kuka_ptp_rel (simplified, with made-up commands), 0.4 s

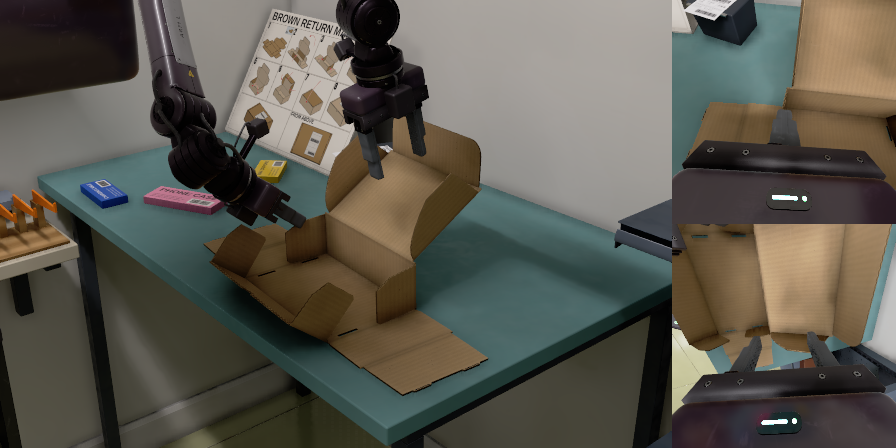R joints 98 21 -115 99 -64 -9 76, 501 -69 219, 24 -1 -97, 97 1 24, 66. L joints 73 25 -143 105 11 -73 127, 440 112 80, 77 2 -64, 3 -100 0, 0. Torso joints 856. Base. Camera -221 -1006 635, 50 77 -40, 83 -56 -2

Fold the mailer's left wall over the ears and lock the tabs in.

R: PTP_REL {A1 -4.28, A2 6.15, A3 -5.22, A4 16.95, A5 2.66, A6 -16.58, A7 8.34}
L: PTP_REL {A1 -0.54, A2 -0.57, A3 -0.31, A4 -1.05, A5 0.32, A6 0.31, A7 0.26}
L: GRIP(1.2)
SET_torso({t1 5.1})
